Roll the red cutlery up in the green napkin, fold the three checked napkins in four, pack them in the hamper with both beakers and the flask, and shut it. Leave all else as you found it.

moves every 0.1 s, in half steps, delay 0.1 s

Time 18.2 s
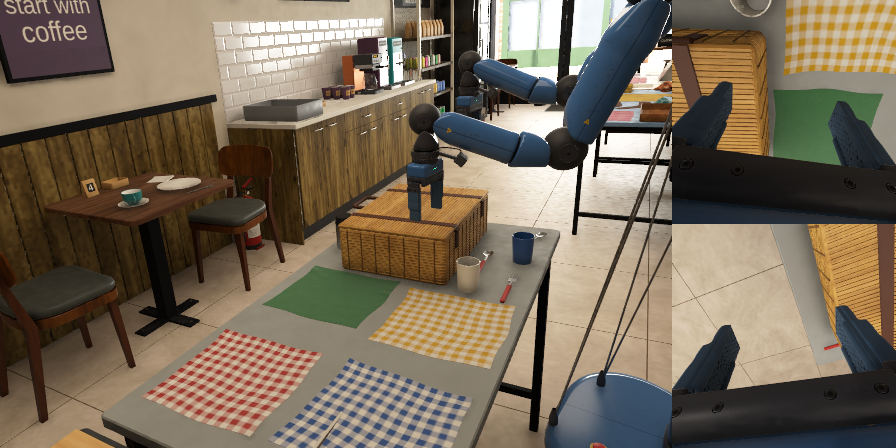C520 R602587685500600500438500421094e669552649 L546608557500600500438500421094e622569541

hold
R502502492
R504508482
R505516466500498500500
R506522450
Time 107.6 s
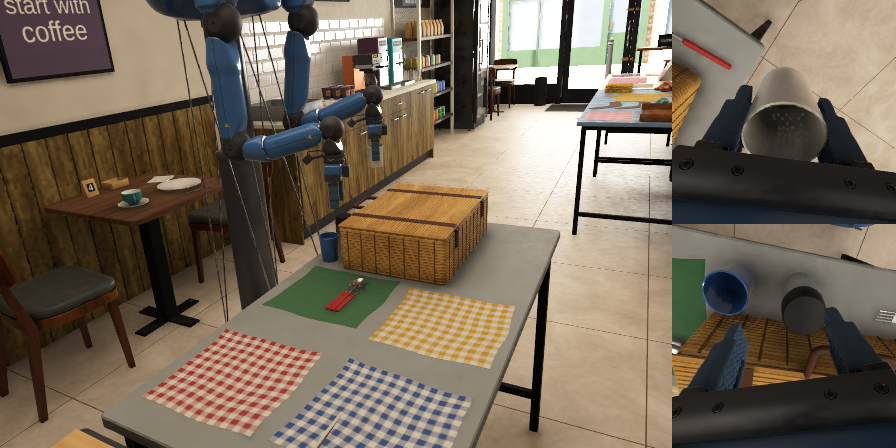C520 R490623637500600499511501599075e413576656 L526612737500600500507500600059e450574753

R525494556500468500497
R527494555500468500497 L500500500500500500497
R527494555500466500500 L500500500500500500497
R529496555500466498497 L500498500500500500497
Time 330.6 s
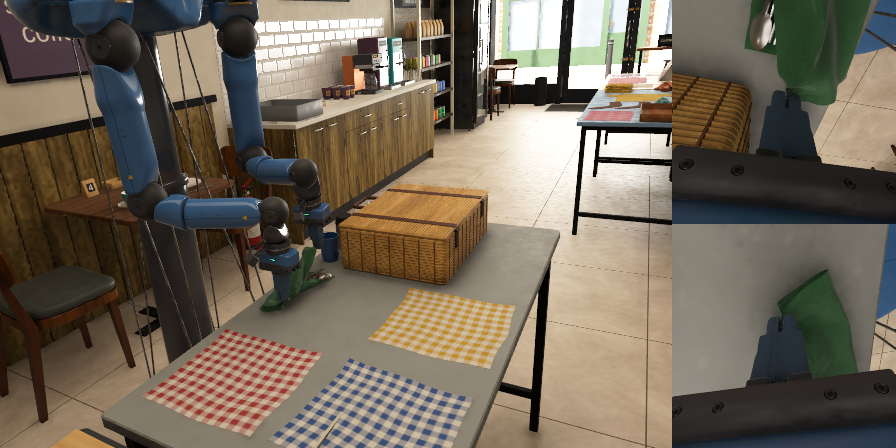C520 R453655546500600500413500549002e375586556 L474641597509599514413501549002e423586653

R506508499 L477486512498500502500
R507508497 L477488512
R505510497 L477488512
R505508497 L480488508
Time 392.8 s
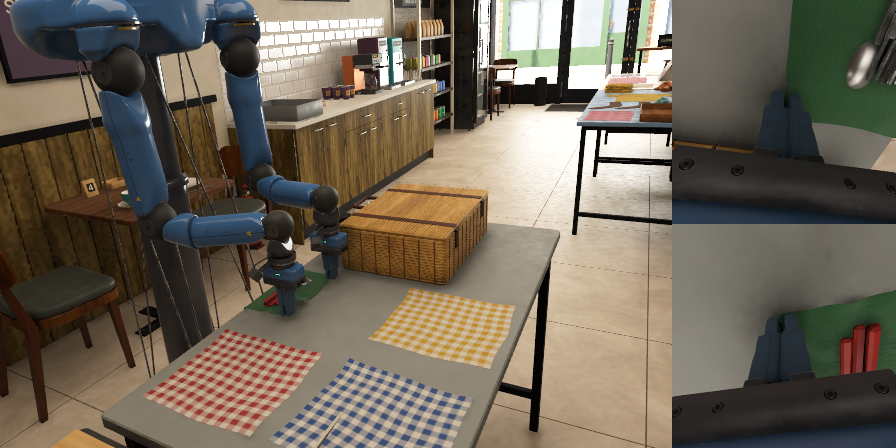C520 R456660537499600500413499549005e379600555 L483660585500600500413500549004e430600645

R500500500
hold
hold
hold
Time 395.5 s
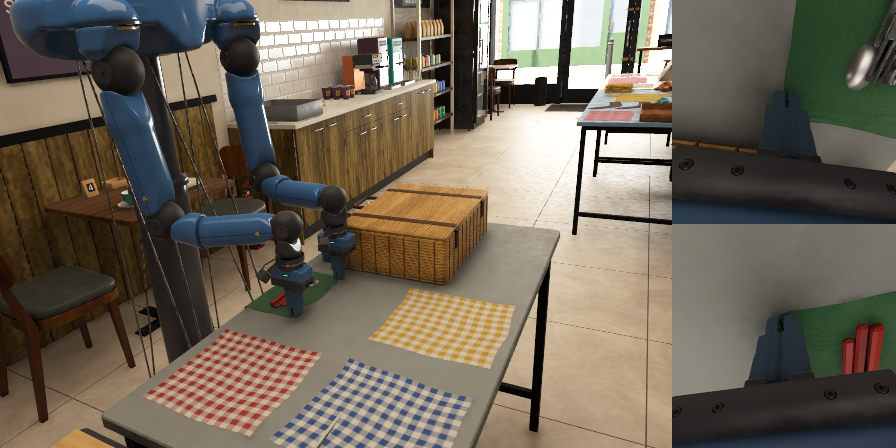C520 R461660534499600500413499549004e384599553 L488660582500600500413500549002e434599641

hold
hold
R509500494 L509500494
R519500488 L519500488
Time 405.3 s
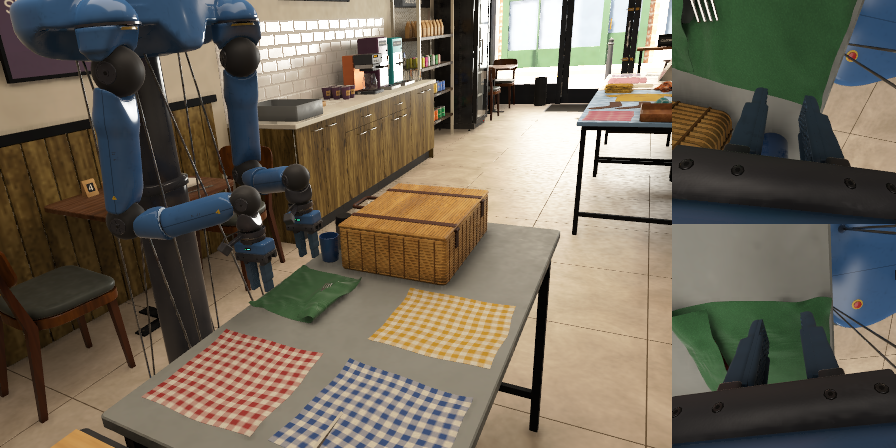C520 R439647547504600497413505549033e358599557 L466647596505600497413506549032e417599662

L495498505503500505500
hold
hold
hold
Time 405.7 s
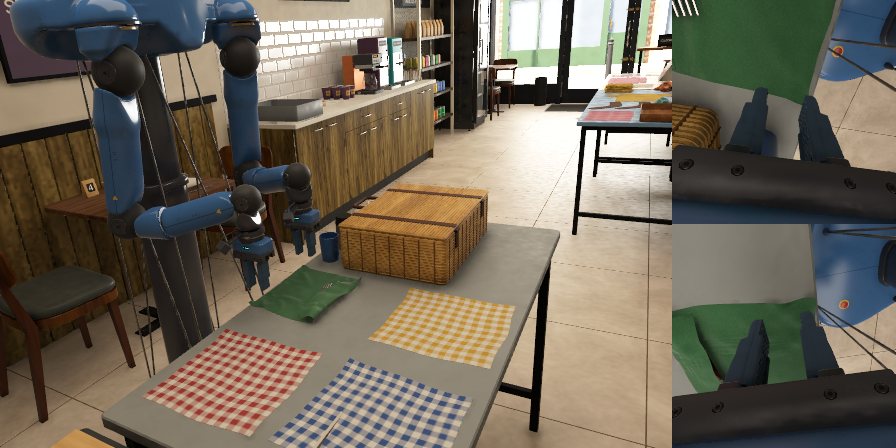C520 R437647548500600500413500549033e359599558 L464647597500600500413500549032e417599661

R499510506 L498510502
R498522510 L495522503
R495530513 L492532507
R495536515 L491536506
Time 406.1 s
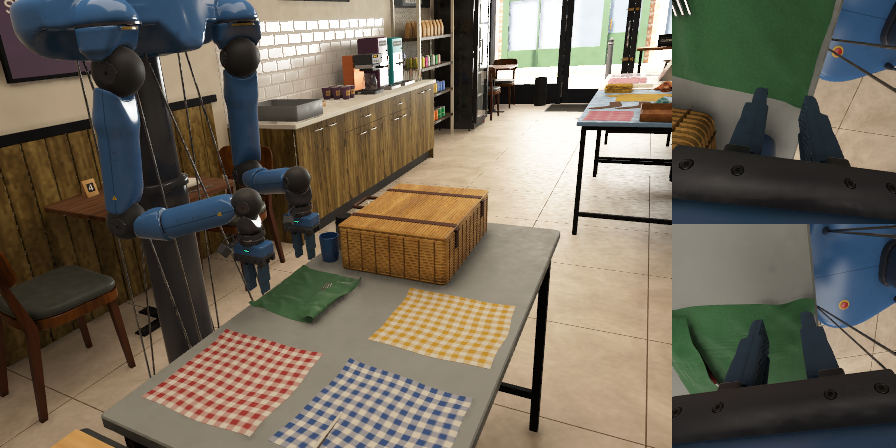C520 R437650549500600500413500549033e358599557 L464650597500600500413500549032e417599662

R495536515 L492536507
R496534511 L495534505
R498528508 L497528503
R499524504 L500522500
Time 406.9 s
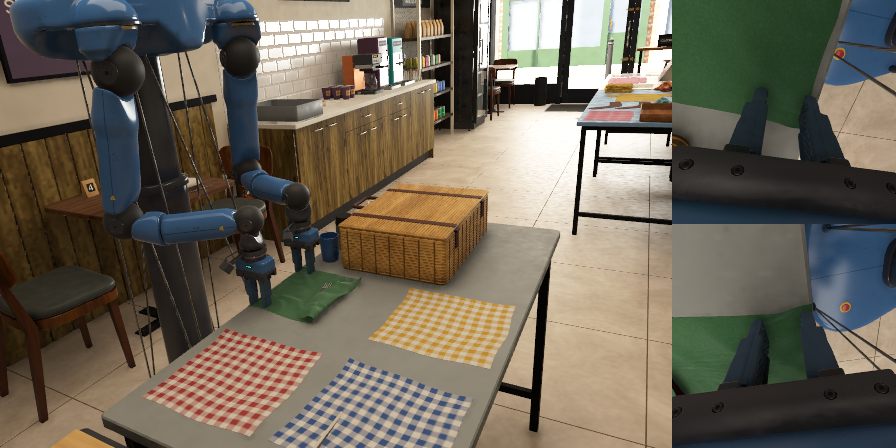C520 R436661553500600500413500549033e356598557 L462661599500600500413500549033e416598664

R500504500500500502500
hold
hold
hold
R502504498500500500496 L502506498500500500496
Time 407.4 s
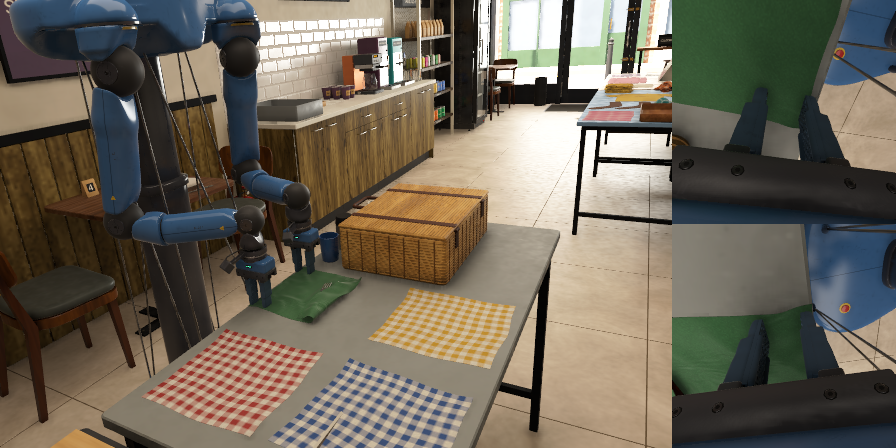C520 R436661553500600500413500549033e357599557 L462661599500600500413500549032e416599663

R505504497500500500490 L504506499500500500490
R505504497 L505506497
R505504497502500500490 L507506497500500500490
R507504495 L507506497
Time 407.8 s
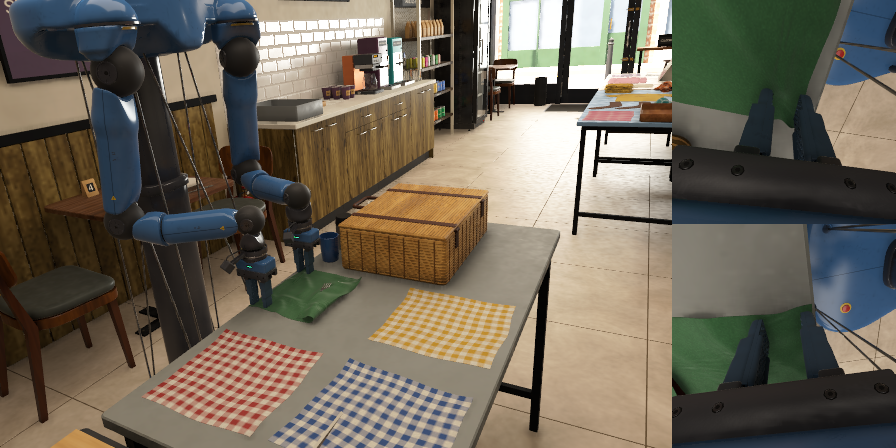C520 R437661552500600500413500549032e357599557 L463661598500600500413500549023e416599663

R505504495500500500490 L507506497500500498494
R505504497 L507506497
R507504497500500500490 L507506497500500500494
R509504494500500500490 L509506494500500500494
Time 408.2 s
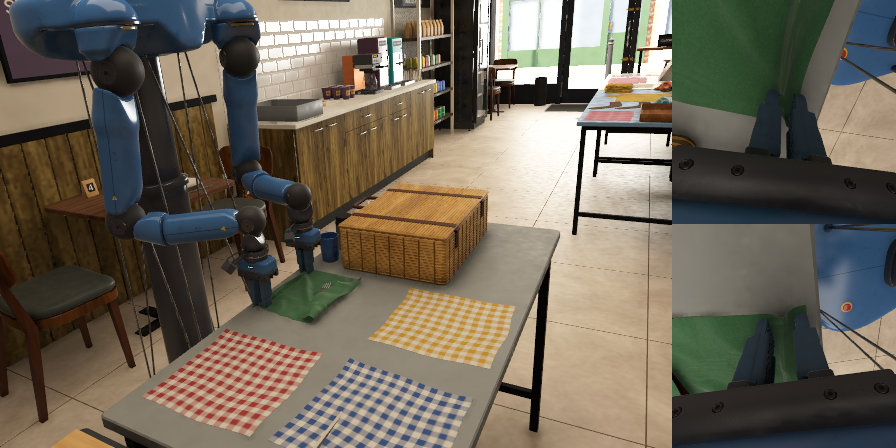C520 R438661552500600500413500549021e358599557 L464661598501600500413501549012e417599662

R509504494500500502494 L509506494
R507504495500500502495 L507506495500500500495
L504506499
R500504498500500500495
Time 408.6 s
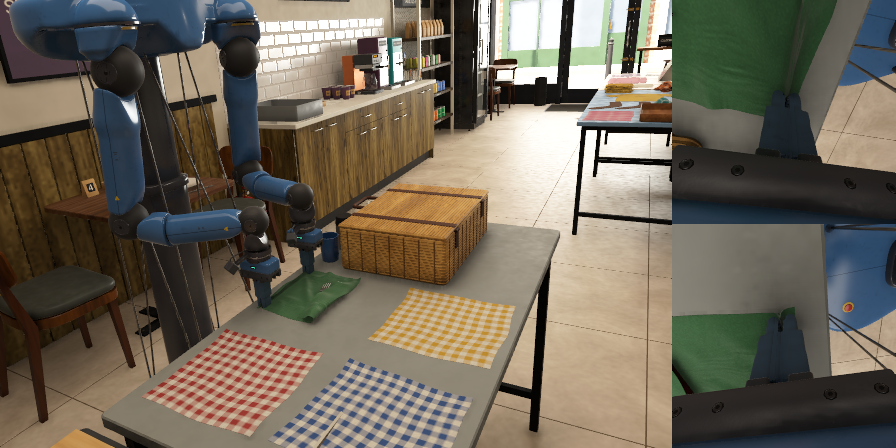C520 R439661551499600500413500549003e360599557 L465661597501600500413501549002e417599661

hold
hold
hold
R502496498 L502498500
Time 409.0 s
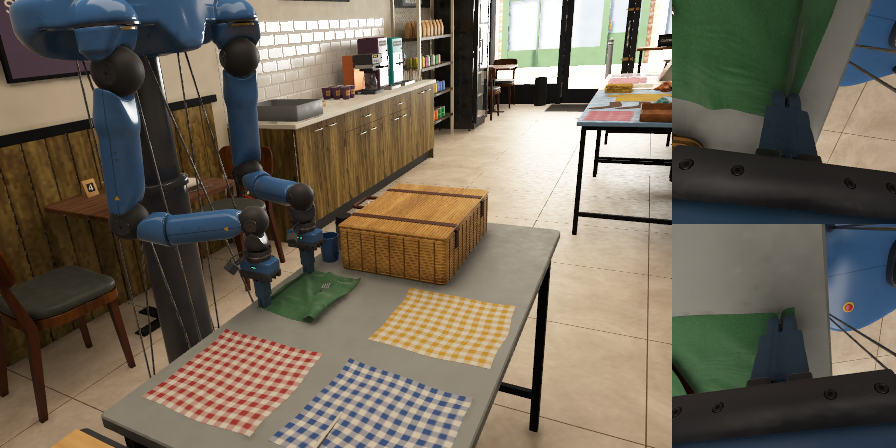C520 R439661551500600500413500549002e360599557 L465661597501600500413501549002e417599661

R502488498 L502490500
R502482498 L502482498
R500482500 L502482498
R500490500 L500490500
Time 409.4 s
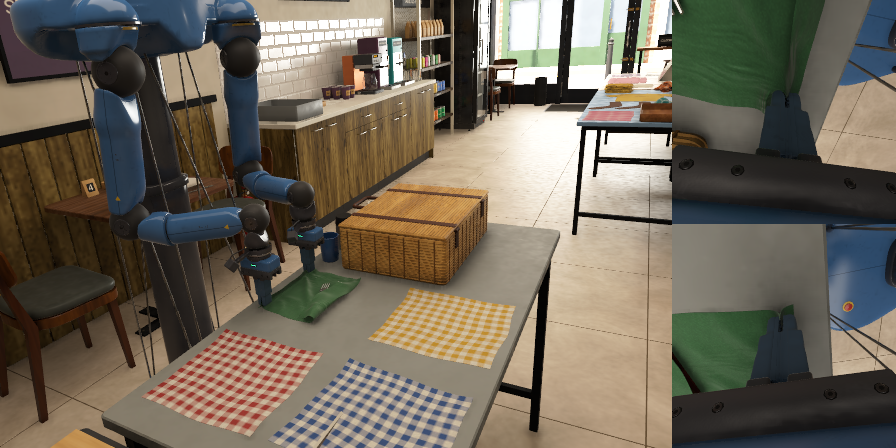C520 R440659551499600500413500549002e360599557 L466659597501600500413501549002e418599661

R500496500 L500496500
hold
hold
hold
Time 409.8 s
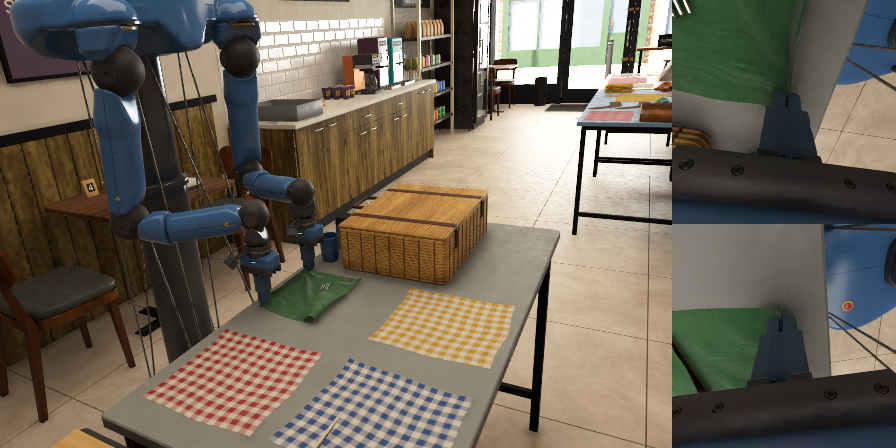C520 R440658551499600500413500549002e360599557 L466658597501600500413501549002e418599660

hold
hold
hold
R505488497498500498500 L502488498498500498500
R509476494497500495500 L508476493497500495500
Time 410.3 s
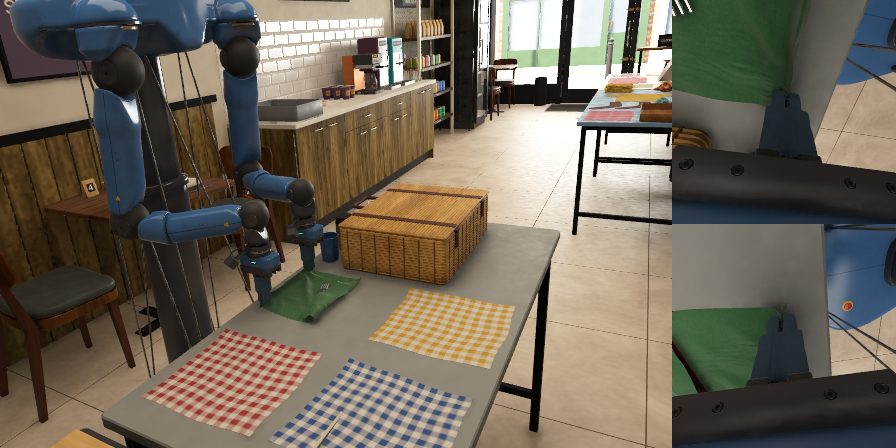C520 R440658550500600500413500549002e360599557 L466658597501600500413501549002e418599660

R512466490497500493500 L510466492497500493500
R515460487495500493500 L515458489496500491500
R517458485495500493500 L517456487496500491500
R519460486496500491500 L517458485495500493500
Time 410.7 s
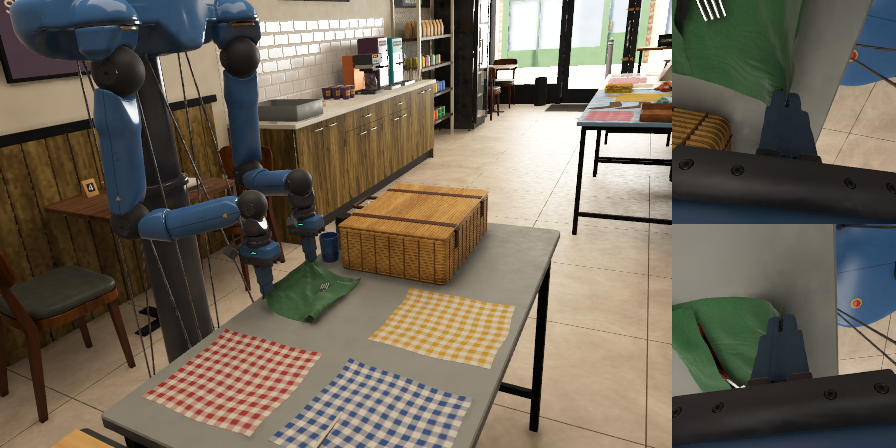C520 R443650548505600497413506549002e361599557 L469650594507600497413507549002e418599661

R522460484494500491500 L522462484495500493500
R526462483494500491500 L526462483496500491500
R528466481496500491500 L528466481496500491500
R529468480495500493500 L529468480496500491500
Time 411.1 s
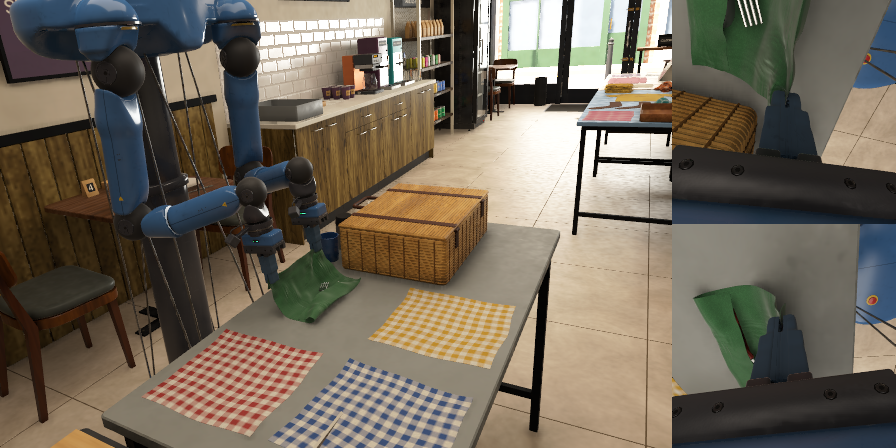C520 R448641545512599493414514549002e363599557 L474641591513599493414514548002e420600658

R534470476495500493500 L533470478496500491500
R536476477495500493500 L535476479496500491500
R536480477495500493500 L538480477495500493500
R536484475495500493500 L538484475497500495500
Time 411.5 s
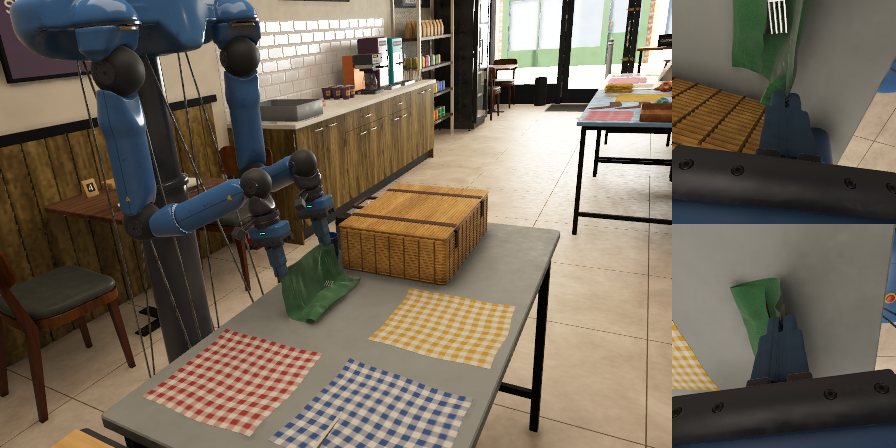C520 R456635540517598490415520548002e369600556 L481635586519598490415521548002e423600653

R538488473497500495500 L538486473499500496500
R540492476498500498500 L538490475499500496500
R540496476498500498500 L538496475
R540500474 L540502476
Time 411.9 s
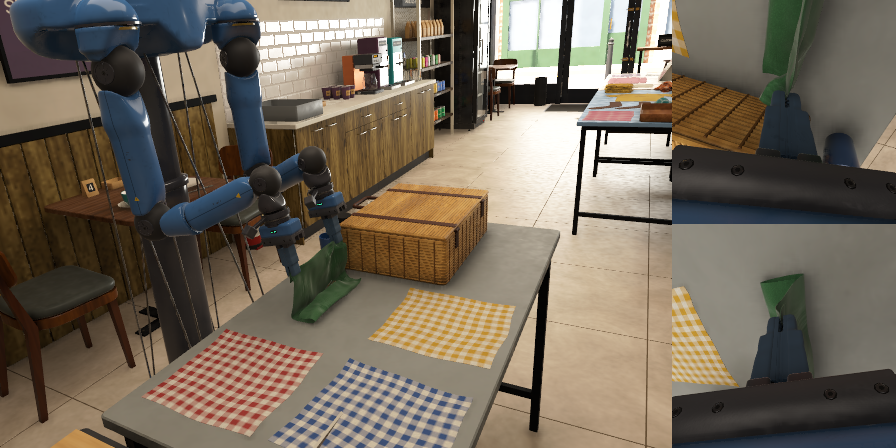C520 R464633534520597488415523548002e376600555 L490633580522597489415524547002e428600647

R538504475 L540504476
R538508477500500500500 L538506475
R538512477502500502500 L538512477500500502500
R537514479 L537516481501500504500
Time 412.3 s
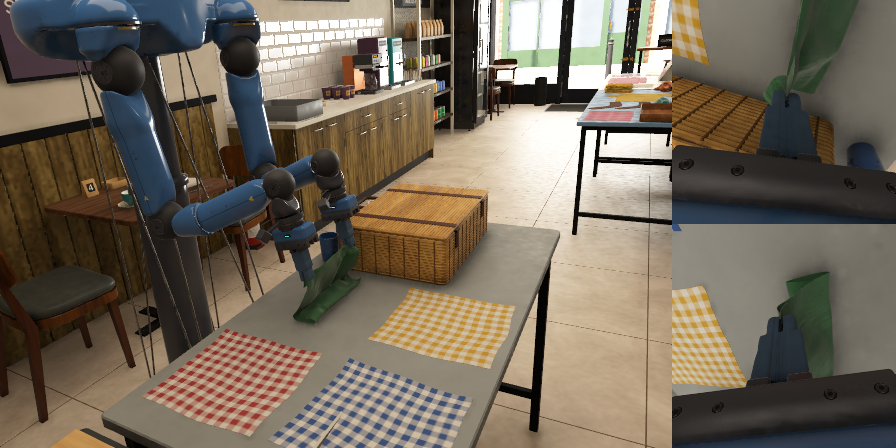C520 R473634528520597489415523548002e385599553 L498634575521597489415524547002e434599640

R535520481503500505500 L535520481503500505500
R532524482503500507500 L532522482503500505500
R530526484503500507500 L530526484505500507500
R526530483505500507500 L528530485505500507500
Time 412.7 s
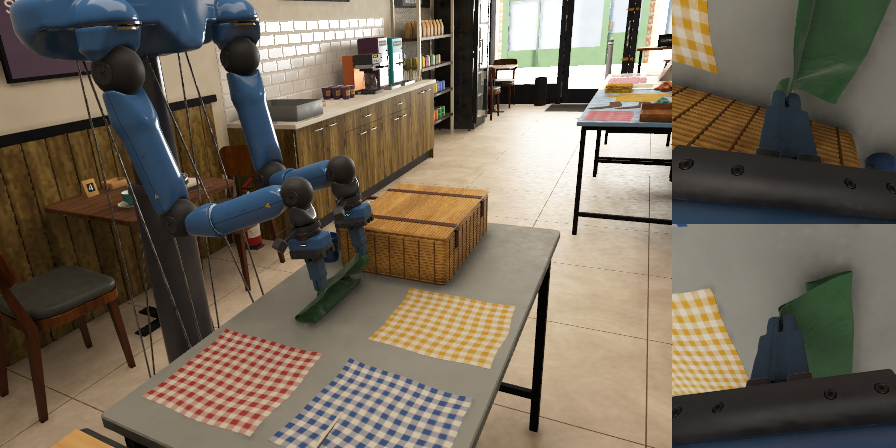C520 R480639524516598491414518548002e394597550 L506639571517598491414519548002e441597633

R524534485505500507500 L525532487505500507500
R521536488504500509500 L521536488504500509500
R519538490504500509500 L519538490504500509500
R516538491504500509500 L516540491504500509500
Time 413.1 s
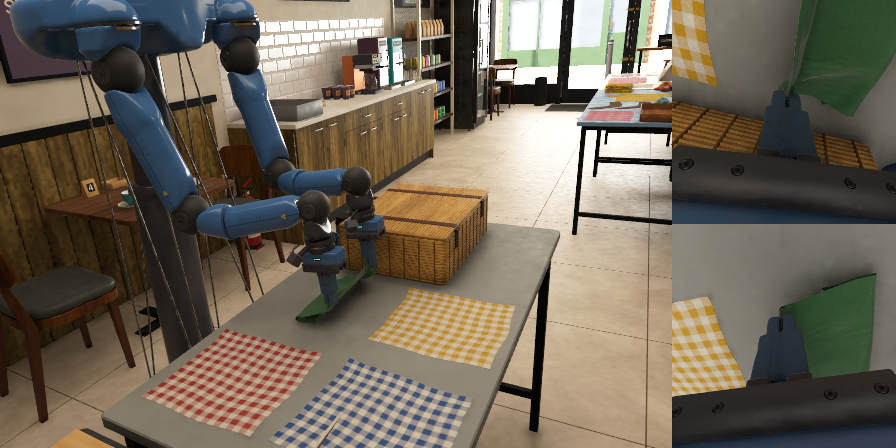C520 R486647521509599495413510549002e403595547 L511647568510599495413511548002e448594627

R511542494506500509500 L511542494504500509500
R507542495506500509500 L507540495506500509500
R505534497505500507500 L505534497505500507500
R502524498503500505500 L504524499503500505500
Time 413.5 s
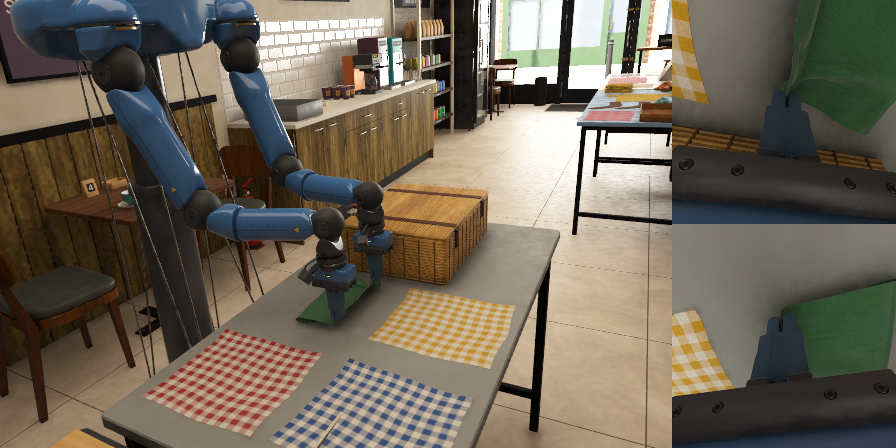C520 R488656520502600499413502549002e410591544 L514656566503600499413503549002e454591623

R500512500 L502512500502500502500
R500502500
hold
hold
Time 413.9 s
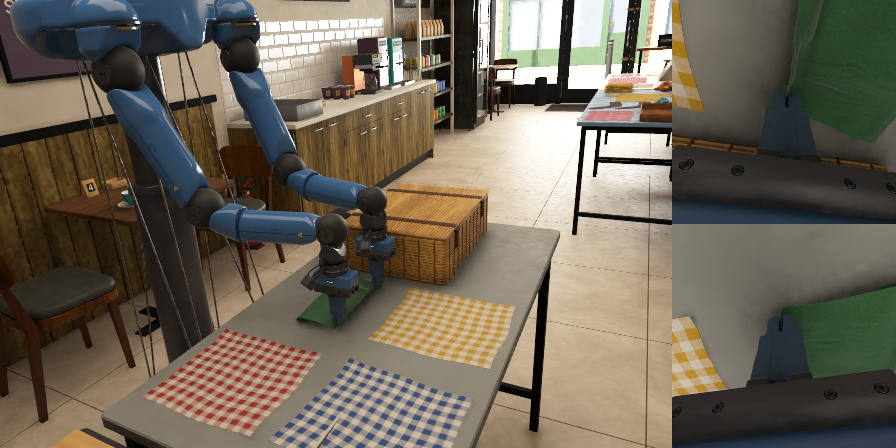C520 R489659520500600500413500549002e413590543 L514659566501600500413501549002e456590621

hold
R502504498 L502504498
R505506497 L504506499
R505506497 L505506497
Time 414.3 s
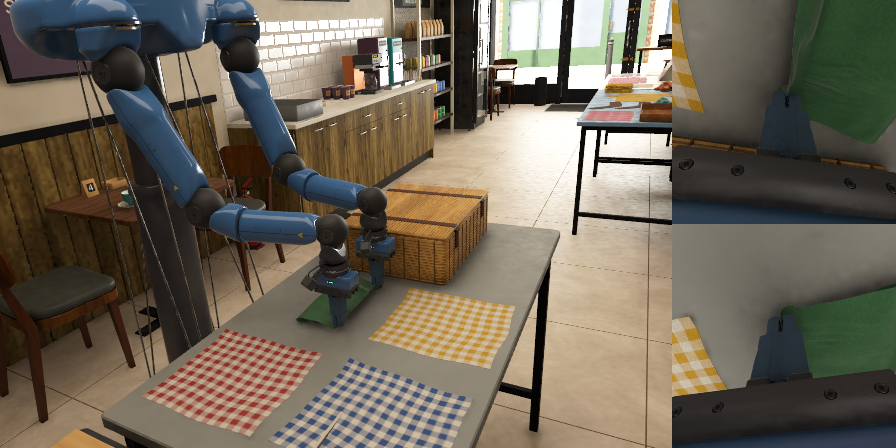C520 R489660519500600500413500549002e413590543 L515659566501600500413501549002e457589620

R502506498 L505506497
R502504498
hold
hold
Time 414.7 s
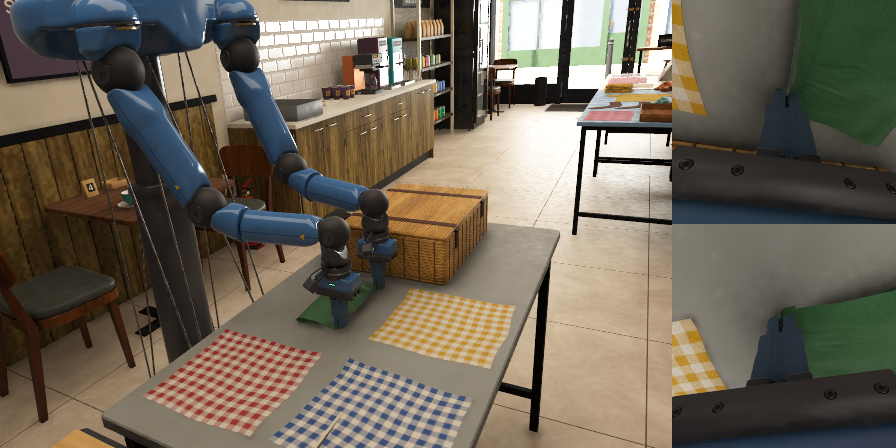C520 R490661519500600500413500549002e414589543 L515660565501600500413501549002e457589620

hold
R500500500500500502512 L500500500500500502512
hold
R500500500500500500500
hold
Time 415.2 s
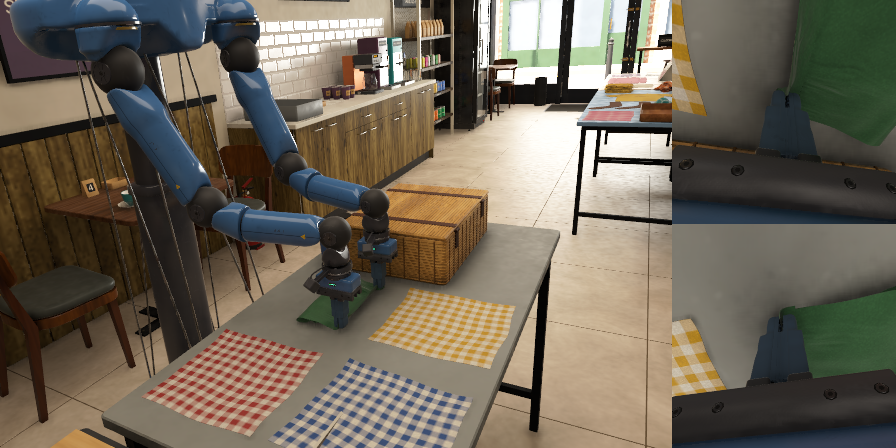C520 R490661519499600500413499549002e415589543 L515660565500600500413501549002e458589620

hold
hold
R502496498 L502498498
R509494496 L511494496
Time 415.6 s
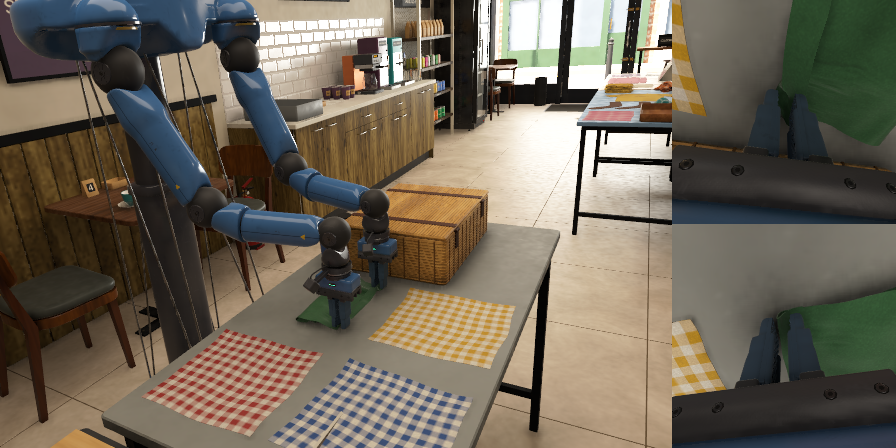C520 R490661519499600500413500549014e415589543 L515660565500600500413501549014e458589620

R514488493500500500503 L516486491500500500505
R514482491 L515476489
R512474490500500500507 L509466488500500500510
R508464490 L502456488
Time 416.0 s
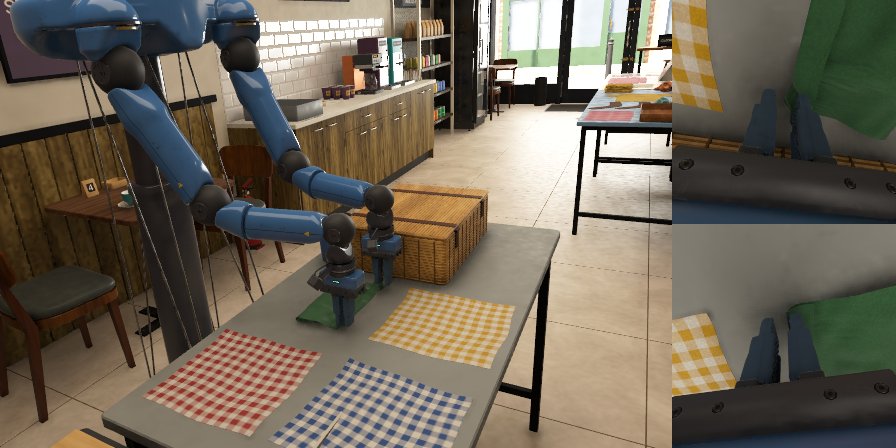C520 R492658517499600500413499549014e417588542 L518656564500600500413500549024e460587618

R494460491500500500507 L484456486500500500510
R478460487 L458468485
R460468485 L438480483500500500510
R444480482 L428488481
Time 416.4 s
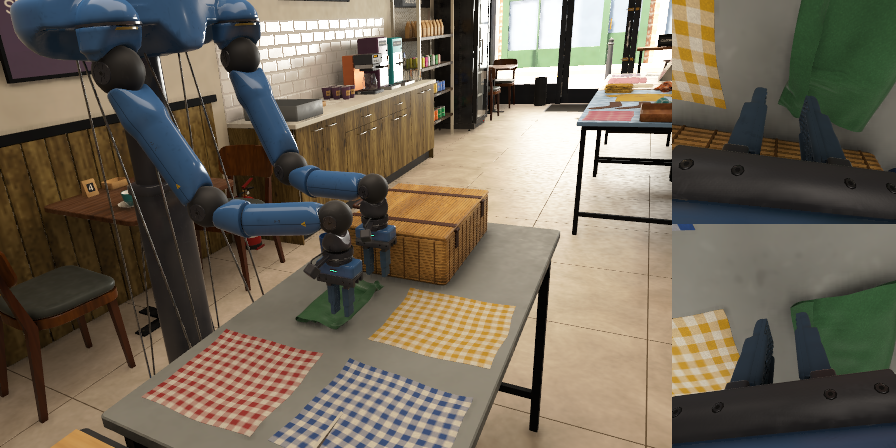C520 R489648514500600500413500549025e413589541 L511648560501600499413501548044e456589618

R436488482500500500504 L426490480502500500510
R436488482 L428492481
R438488483 L431496479500500500507
R438490483 L435502478
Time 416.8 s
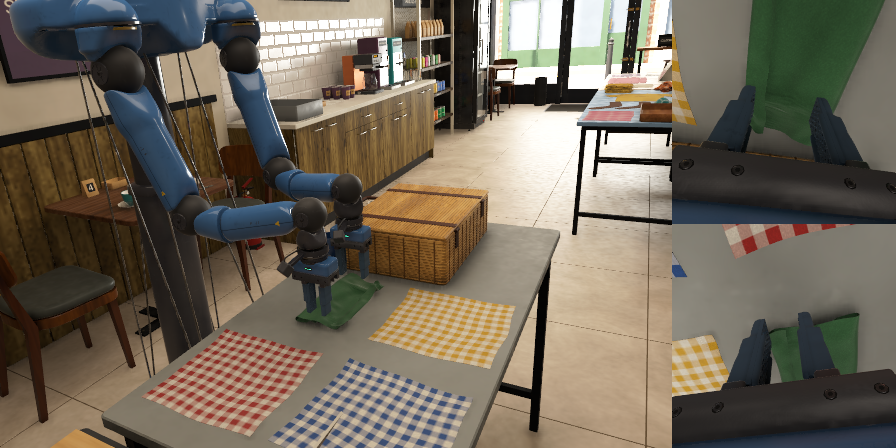C520 R474646510500600500413500549029e402594543 L495646555501600500413501549061e447592620

R442492486 L443506478500500500503
R447496491 L450514477
R456498495 L460516477
R470500496 L471512482
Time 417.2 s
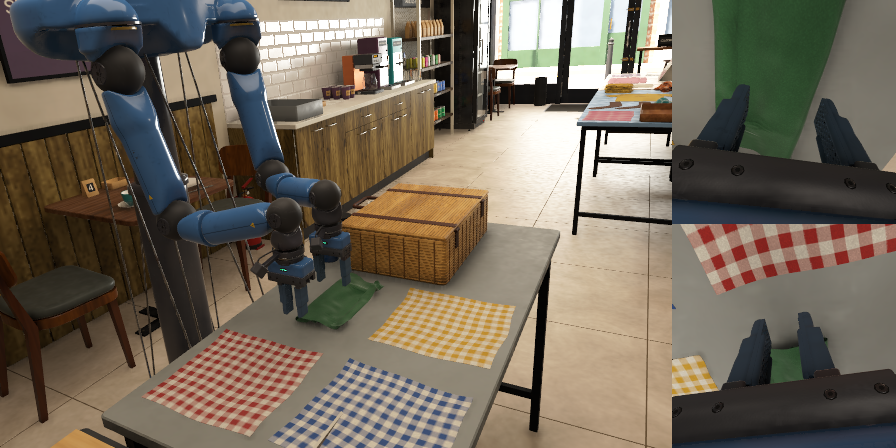C520 R464644508500600500413500549029e395597545 L484649551501600500413501549064e444593620

R482500498 L484506490
hold
L500502500500500502503
R500500500
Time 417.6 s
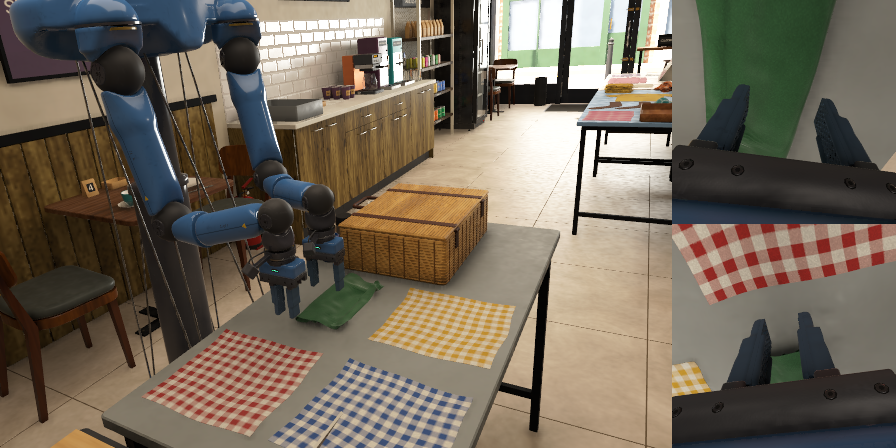C520 R460644507500600500413500549029e391598546 L481650549501600500413501549064e442593619

hold
hold
hold
hold
hold
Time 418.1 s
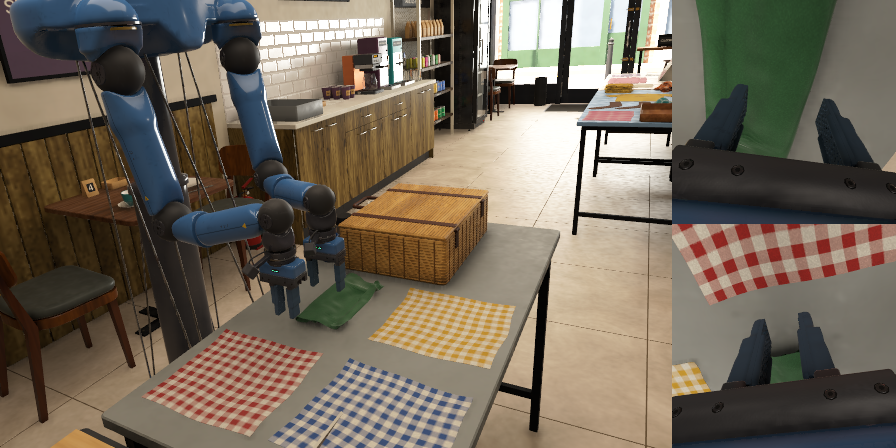C520 R460644507500600500413500549029e391598546 L481650549500600500413500549067e443593619

L500508500
L500520500500500500504
L502526500
L502526500500500500505
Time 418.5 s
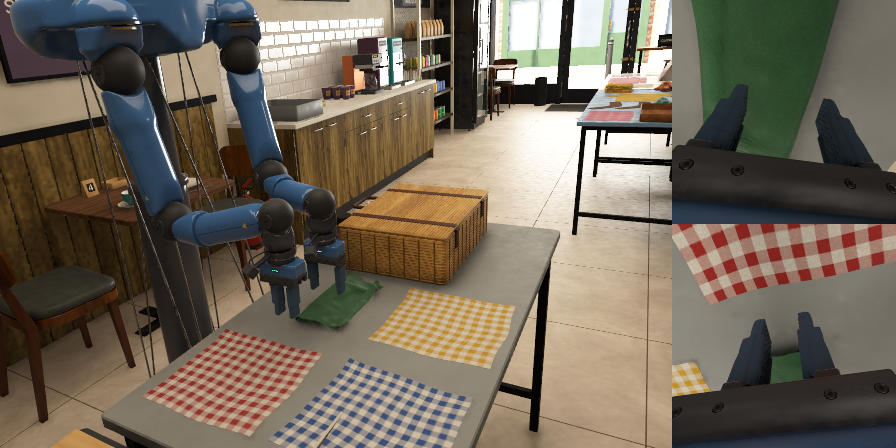C520 R460644507500600500413500549029e391598546 L482653549500600500413500549067e443593619

L500524500
L500522502
L500520502
L500518500
